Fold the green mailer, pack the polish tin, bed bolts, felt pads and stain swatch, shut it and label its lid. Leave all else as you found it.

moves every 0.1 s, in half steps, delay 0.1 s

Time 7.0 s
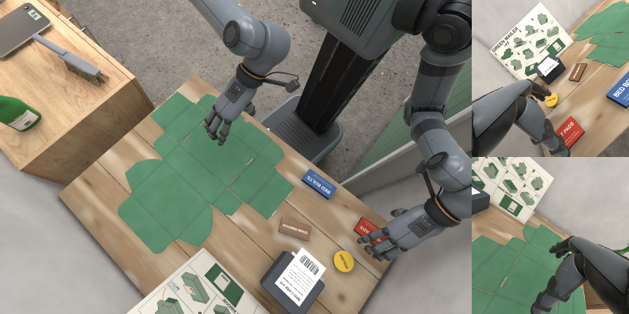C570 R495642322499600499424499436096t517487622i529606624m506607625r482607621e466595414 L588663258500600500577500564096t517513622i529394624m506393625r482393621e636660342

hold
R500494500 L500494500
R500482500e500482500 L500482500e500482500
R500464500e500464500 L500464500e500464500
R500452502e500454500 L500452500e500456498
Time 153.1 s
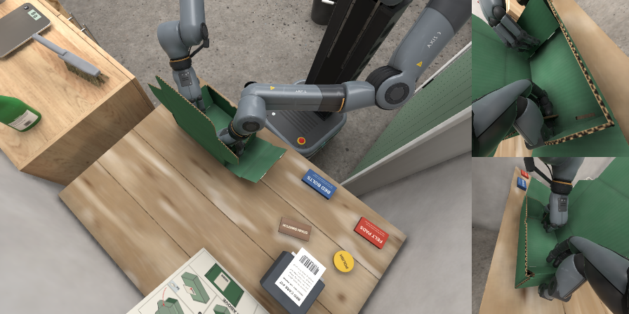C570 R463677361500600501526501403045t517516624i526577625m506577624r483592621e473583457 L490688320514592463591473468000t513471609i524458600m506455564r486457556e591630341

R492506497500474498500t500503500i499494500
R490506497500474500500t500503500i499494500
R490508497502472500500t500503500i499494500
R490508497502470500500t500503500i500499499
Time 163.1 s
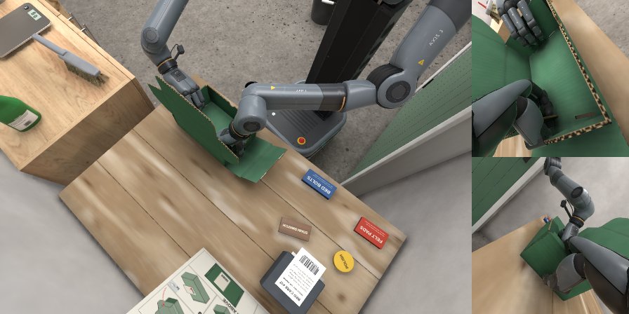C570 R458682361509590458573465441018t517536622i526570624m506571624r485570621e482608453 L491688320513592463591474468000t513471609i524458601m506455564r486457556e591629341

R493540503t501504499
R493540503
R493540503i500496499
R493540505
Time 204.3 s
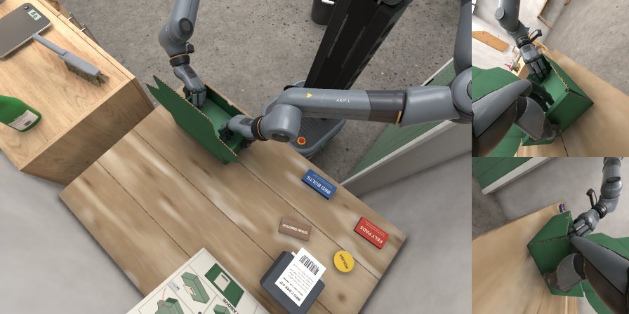C570 R456682362472583451580491440005t516540622i525561623m506561624r486561621e480606471 L497676327475594479574505433039t516479624i526422625m506426625r485427621e607598313

L503516492488502514500t500496500m500499500r500506500
L503514494490502515500t500496500r500506500
L503516492490502515500t500496500r500506500
L503516492490502515500t500496500r500501500
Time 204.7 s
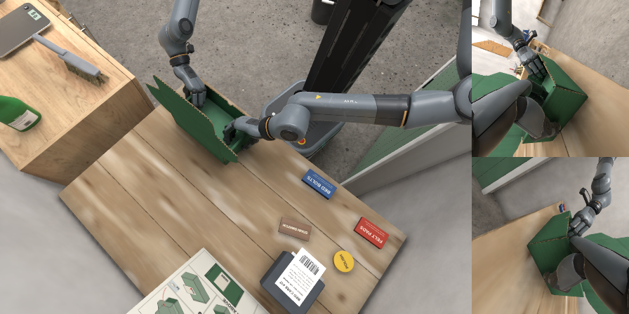C570 R456682362472583451580491440005t516540622i525561623m506561624r486561621e480606471 L498677326464589472572507431035t516475624i526421625m506425625r486433621e613603314

L503514492490502515500t500496500
L503512490490502511500t500496500
L501512490493502507500t500496500
L499510492t500496500r500502499
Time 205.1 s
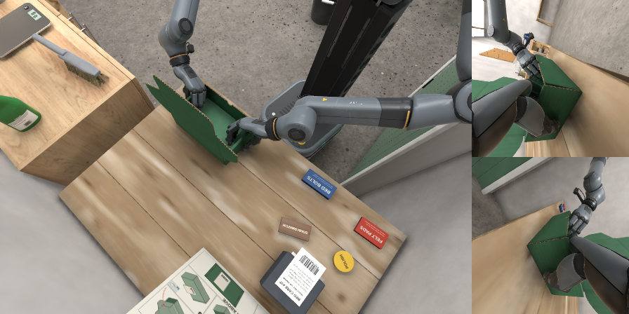C570 R456682362472583451580491440005t516540622i525561623m506561624r486561621e480606471 L499679325454582466570510429031t517470624i527421625m506425625r486433622e619609317

L499510492498500502500t500496500i500501500
Lt500496500
Lt500496500i500501500
Lt500496500r500502499
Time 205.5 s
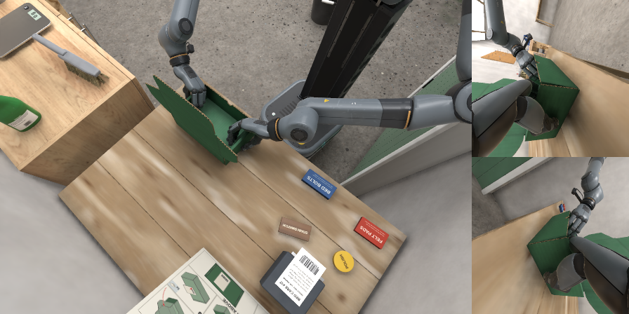C570 R456682362472583451580491440005t516540622i525561623m506561624r486561621e480606471 L500679325452580465569510428026t517466624i527421625m506425625r486432622e620611318

Lt500497499i500502500m500502500r500497499
Lt501490496i499507499m500504499
Lt502483493i499511499m500507498
Lt503483493i499512499m500507498r500501500
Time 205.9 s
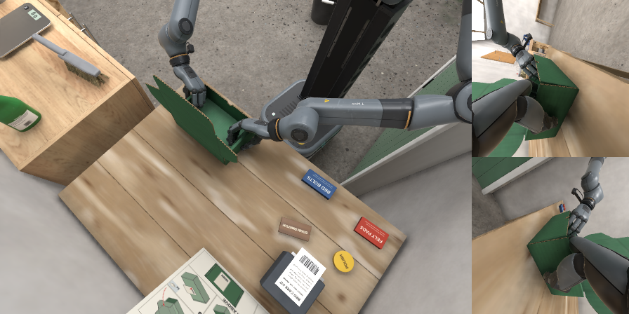C570 R456682362472583451580491440005t516540622i525561623m506561624r486561621e480606471 L500679325452580464569510428023t516463623i526421625m506426625r485430621e621611318

Lm500507498r500502500
Lt502491497i500507499m500505499
L494504499
hold
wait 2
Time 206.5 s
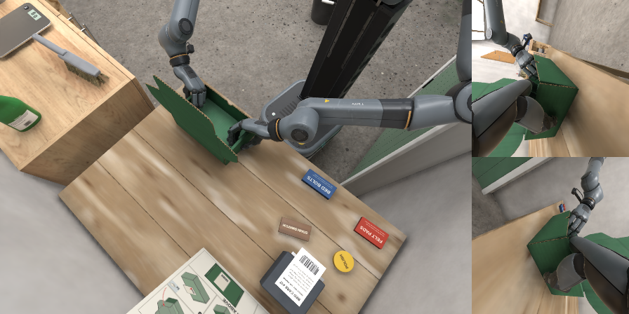C570 R456682362472583451580491440005t516540622i525561623m506561624r486561621e480606471 L500679325452580464569510429018t517461623i526425624m506428624r485431621e621611318

Lt503484494i499509499m500505499
Lt503483493i499510498m500506498
Lt503482493m500507498r500502500
Li499511498
Li499510498
Lr500501500
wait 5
L496504497506500503500
L497502495509500507500
L499502494511500510500t504479491i499512498m500507498
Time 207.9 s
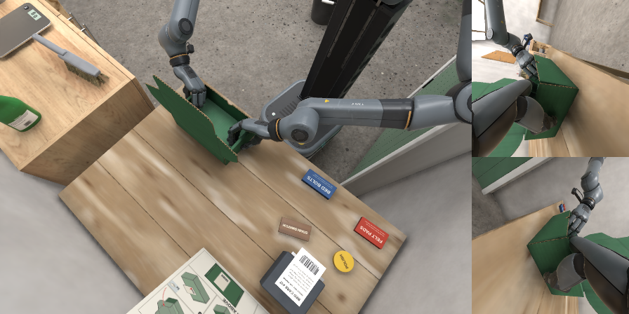C570 R456682362472583451580491440005t516540622i525561623m506561624r486561621e480606471 L500679325451580465569511429018t516461623i526425624m506428624r486432621e621611318

L499502492511500510500t504481492i499511498
L499502492509500509500t504479491i499512498m500508498r500503499
L499500492509500509500t505477489i499514497m500510497r500505498
L499502492507498507500t505476489r500506498
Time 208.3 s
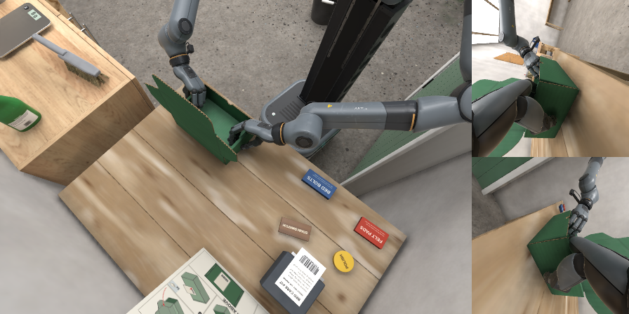C570 R456682362473583451580491440005t516540622i525562623m506561624r486561621e480606471 L500679325445579471568521430017t516460622i526426624m506428625r485430622e623610318

Li499515497m500511496r500507498
L497502493
hold
hold
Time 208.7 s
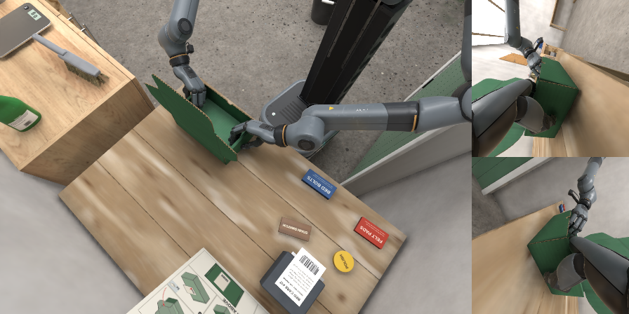C570 R456682362473583451580491440005t516540622i525562623m506561624r486562621e480606471 L501678324443578473568525431013t516458622i526429624m506429624r485429621e623610318

hold
R498536500
hold
hold
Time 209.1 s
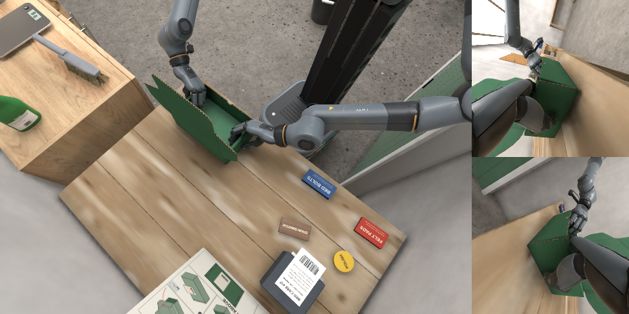C570 R456682362473583451580491440005t516540622i525562623m506561624r486562621e480606471 L501678324443578473568525431013t516458622i526429624m506429624r485429621e623610318

L497502492498500498500
L499500492497500495500
L501500490497500495500
L502502488497498495500
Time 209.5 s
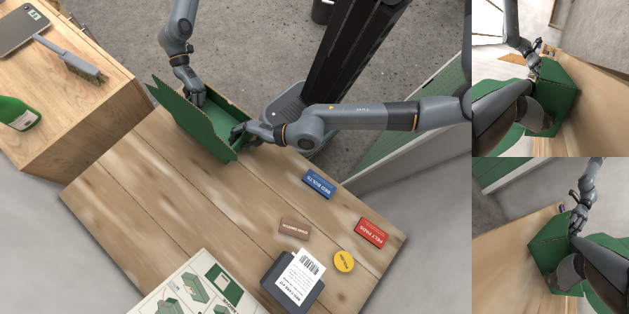C570 R456682362473583451580491440005t516540622i525562623m506561624r486562621e480606471 L501678324444578472568523430012t516458622i526429624m506429624r485430621e623609317

L502502488497498495500
L502502488495498493500
L502502486495500493500t505479491m500511497r500507498
R498536502 L502502486497500495500
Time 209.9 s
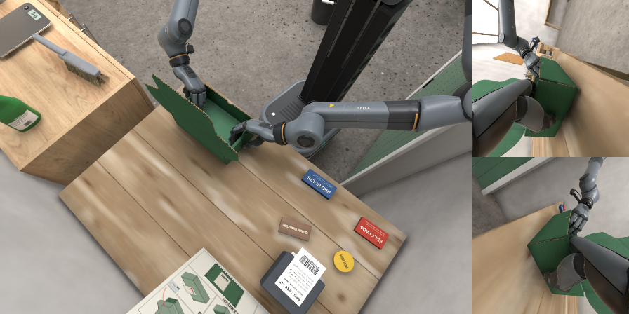C570 R456682362473583451580491441005t516541621i525562623m506562624r486562621e480606471 L501678324447579469568518429012t517457621i526428624m506429624r485430621e623609317

L502504486499498496500
L502504486
hold
hold
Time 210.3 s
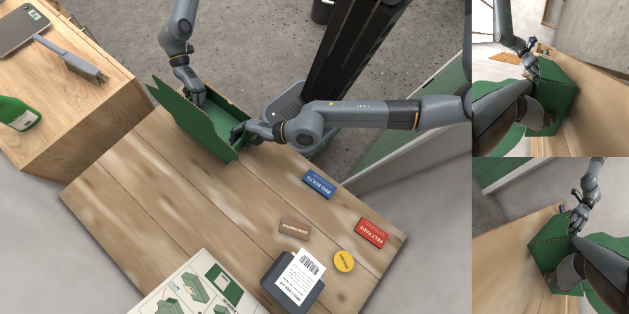C570 R456682362473583451580491441005t516541621i525562623m506562624r486562621e480606471 L502678324449580468568516429010t517455622i526428624m506429624r485430621e623608317

hold
Lt503482491i499513496m500511496
hold
hold
hold
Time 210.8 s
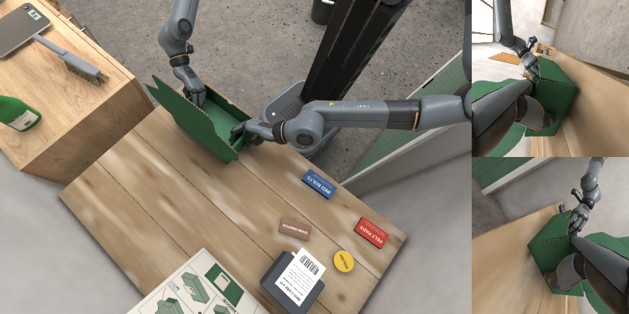C570 R456682362473583451580491441005t516541621i525562623m506562624r486562621e480606471 L502678324449580468568516429009t517455622i526429624m506430624r485430621e623608317

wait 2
L502504486
L504504484
L507504483
L507502481t503484492r500507498
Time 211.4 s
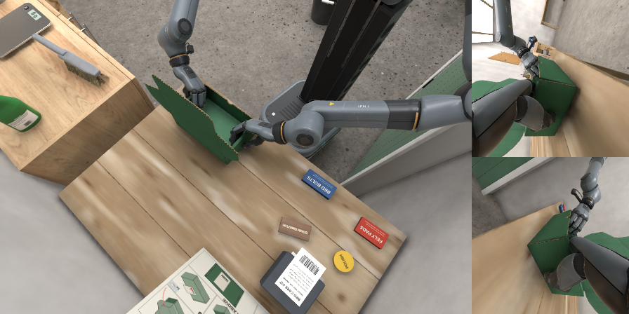C570 R456682362473583450580491441005t516541621i525562623m506562624r486562621e480606471 L502678324449580468568516429009t517455621i526429624m506430624r485430621e623608317

hold
L504504484
L504504484i500511498
hold
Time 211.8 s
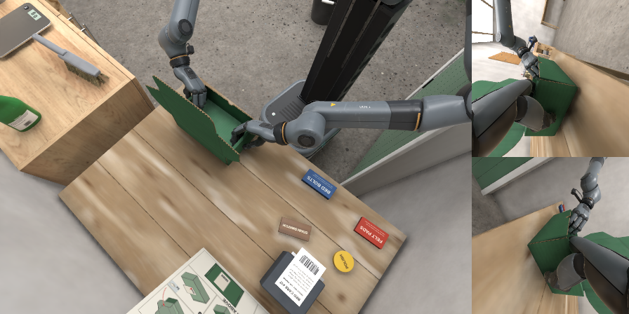C570 R457682361473583450580490441005t516542621i525563623m506563624r486563621e480606470 L502678323449580468568515429008t517455621i526430623m506430624r485431620e624608316

Lt502484493
Lt502485493
Li500512497
Li500512497
Li500512497
hold
Li500511497
hold
L504504484500498498500i500511497
L500506486507498491500i500511497
L498510484517498482500i500511497
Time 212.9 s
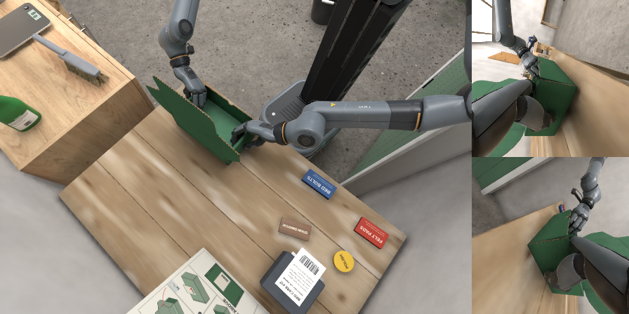C570 R457682361473583450580491441005t516542621i525563623m506563624r486563621e480606470 L503678323450581469569515429008t517455621i526430624m506430624r485431620e622606315

L498510484519498479500i500512497m500511496
L495512489519500479500i500512497
L497512477515496478500i500512497m500510497e418400482
L499512478515494478500t502484493i500510497m500509498e454458495
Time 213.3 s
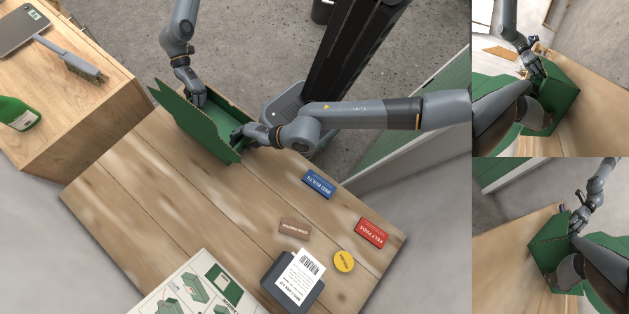C570 R457682361472583451580491440005t516541621i525563623m506563624r486563621e480606470 L503679323460589479570515430007t517455621i526431624m506432623r486432620e611591310

L500512484517496478500t502486494i500509498r500506498e490504503
L502516488520498477500t501488495r500507498e495524505
L500520488520496475500t502488495i500510497m500510497
L499520490517496478500i500511497
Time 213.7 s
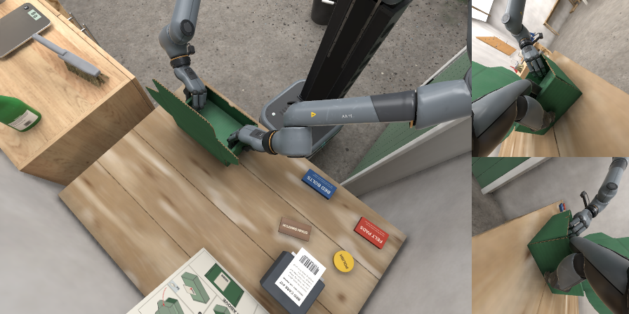C570 R457682361472583451579492440005t516541621i525563623m506563624r486563621e480606470 L502680322472595488573513433004t516452620i525432624m506432623r485431620e605588310

L501520490i500511497
hold
hold
hold
hold
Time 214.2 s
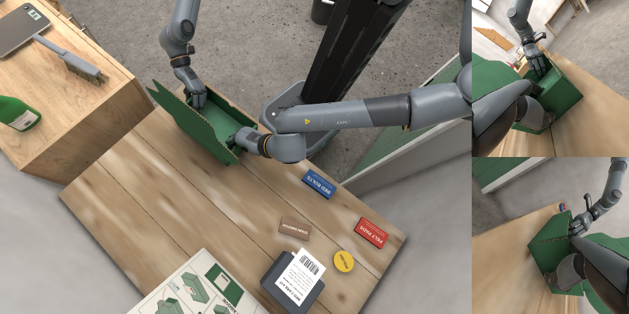C570 R457682361472583451579491440005t516541621i525563623m506563624r486563621e480606470 L502680322480598495575512434004t516453621i525433623m506432623r485431619e603590311

hold
L503518492490498501500t503488495i500509497
L505516495479498507500t503491497i500507499m500508498r500506498
L503516492479498509500t502493498i501505499
L503516496485498508500t502494498i501504499m500507498r500506498
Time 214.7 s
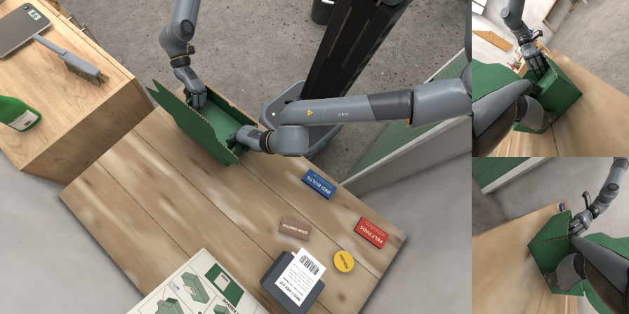C570 R457682361472583451579491440005t516541621i525563623m506563624r486563621e480606470 L502680322475596485574509434004t516453621i525432624m506432624r485431620e603586310

L503516496489500507500t502495498i501504499r500505498e508504499
L504516499487500506500i501503499m500506498r500505499e540542502
L506516501480500509500i501503499r500504499e567588512
L506516501476498515500t501494498i501503499e577606523
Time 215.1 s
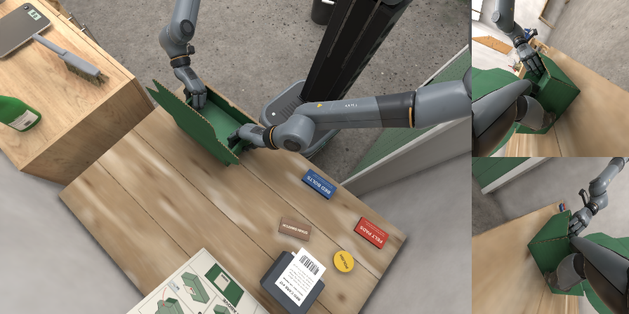C570 R457682361472583451579491440005t516541621i525563623m506563624r486563621e480606470 L502680322469592476573507432005t517454621i525432623m506432623r485432619e605586309

L505516497473498516500i501503500e572606535
L505516497476498515500t501495498i501503500e557586536
L505514495485498508500i501503500
Li501503499
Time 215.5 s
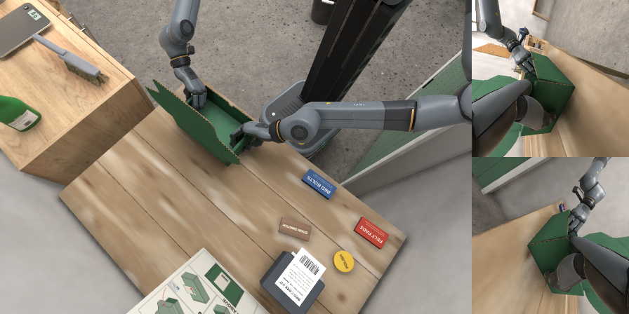C570 R457682361472583451580491440005t516541621i525563623m506563624r486563621e480606470 L503681323458582461573505432005t516453621i526431624m506432624r485432620e619605315

Li501503499
Li501503500
L501512492498498498500t502496499i501503500
L501516492i501503500
L501522492i501503499
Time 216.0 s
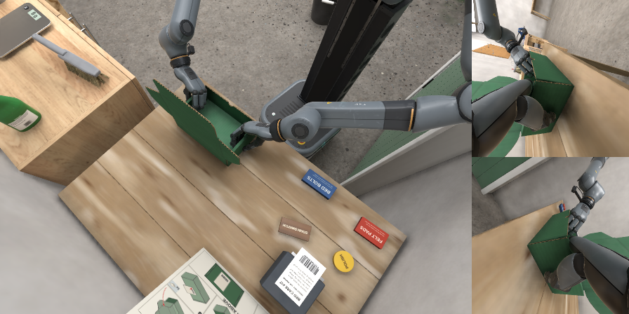C570 R457682361472583451580491440005t516541621i525563623m506563624r486563621e480606470 L503681323458581460573504432006t517454621i526431624m506432624r485432620e620607316

L501528492i501503499
L501532492t501495498i501503499
L503534490i501503500
L503538490t502490496i500503500m500503500r500499501
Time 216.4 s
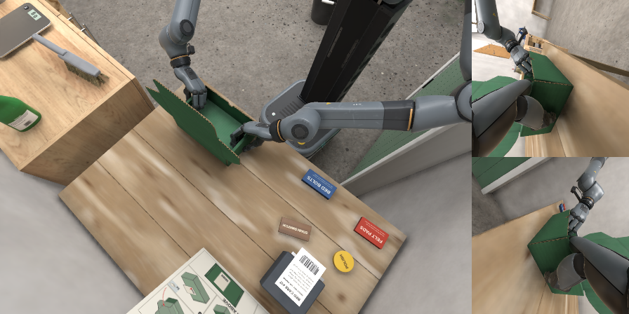C570 R457682361472583451580491440005t516541621i525563623m506563624r486563621e480606470 L503682323457581460573505432006t517454622i525432623m506433623r486432619e620608317

L503538490
L504538488
L504540488m500504499
hold
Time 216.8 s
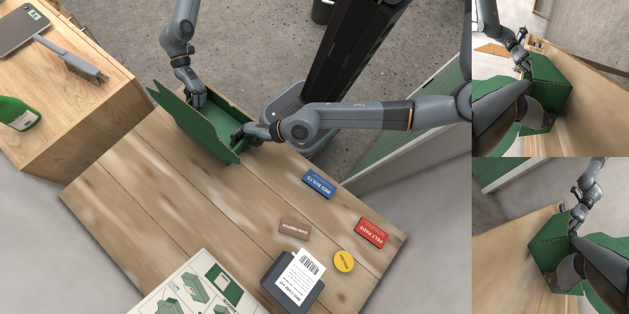C570 R457682361472583451580491440005t516541621i525563623m506563624r486563621e480606470 L503682323458582461573505432005t516454622i525432624m506432624r485431620e619608316

hold
L502540488
hold
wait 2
R495530509t502506498i500497499m500496499r500498499 L503532490t502493497m500503499
